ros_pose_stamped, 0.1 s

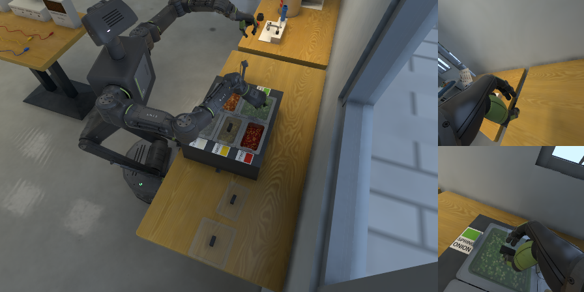R 630 19 159, 10 37 -92, 96 -27 0, 24, tips 15 28 124, 24 67 125, 6 67 125, -10 40 64, -22 40 56. L 564 409 260, 28 -1 -96, -87 -42 -25, 24, tips 15 -27 124, 24 -67 125, 6 -67 125, -10 -41 66, -21 -39 60. Base. Camera 539 -830 1065, -6 54 -84, 99 11 -1
right_pose: {position: {x: 0.6297, y: 0.0187, z: 0.1594}, orientation: {x: -0.781, y: -0.594, z: -0.156, w: 0.117}}
right_gripper: {position: 0.0242}
right_thumb: {thumb_x: 0.0151, thumb_y: 0.0275, thumb_z: 0.1238}
right_index: {index_x: 0.0239, index_y: 0.0666, index_z: 0.1253}
right_middle: {middle_x: 0.0064, middle_y: 0.0667, middle_z: 0.1250}
right_ring: {ring_x: -0.0100, ring_y: 0.0404, ring_z: 0.0635}
right_little: {little_x: -0.0217, little_y: 0.0397, little_z: 0.0564}
left_pose: {position: {x: 0.5645, y: 0.4087, z: 0.2601}, orientation: {x: -0.833, y: 0.535, z: -0.122, w: 0.070}}
left_gripper: {position: 0.0243}
left_thumb: {thumb_x: 0.0154, thumb_y: -0.0275, thumb_z: 0.1240}
left_index: {index_x: 0.0241, index_y: -0.0665, index_z: 0.1254}
left_middle: {middle_x: 0.0065, middle_y: -0.0670, middle_z: 0.1250}
left_ring: {ring_x: -0.0098, ring_y: -0.0407, ring_z: 0.0663}
left_little: {little_x: -0.0215, little_y: -0.0388, little_z: 0.0596}
base: {forward: 0.0000, left: 0.0000, turn_left: 0.000}

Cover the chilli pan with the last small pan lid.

right_pose: {position: {x: 0.6299, y: 0.0186, z: 0.1843}, orientation: {x: -0.781, y: -0.594, z: -0.155, w: 0.117}}
right_gripper: {position: 0.0243}
right_thumb: {thumb_x: 0.0145, thumb_y: 0.0269, thumb_z: 0.1238}
right_index: {index_x: 0.0239, index_y: 0.0667, index_z: 0.1253}
right_middle: {middle_x: 0.0063, middle_y: 0.0662, middle_z: 0.1249}
right_ring: {ring_x: -0.0101, ring_y: 0.0402, ring_z: 0.0649}
right_little: {little_x: -0.0217, little_y: 0.0397, little_z: 0.0584}
left_pose: {position: {x: 0.5643, y: 0.4088, z: 0.2603}, orientation: {x: -0.833, y: 0.535, z: -0.122, w: 0.070}}
left_gripper: {position: 0.0240}
left_thumb: {thumb_x: 0.0155, thumb_y: -0.0277, thumb_z: 0.1240}
left_index: {index_x: 0.0240, index_y: -0.0658, index_z: 0.1254}
left_middle: {middle_x: 0.0064, middle_y: -0.0662, middle_z: 0.1250}
left_ring: {ring_x: -0.0099, ring_y: -0.0407, ring_z: 0.0664}
left_little: {little_x: -0.0212, little_y: -0.0387, little_z: 0.0596}
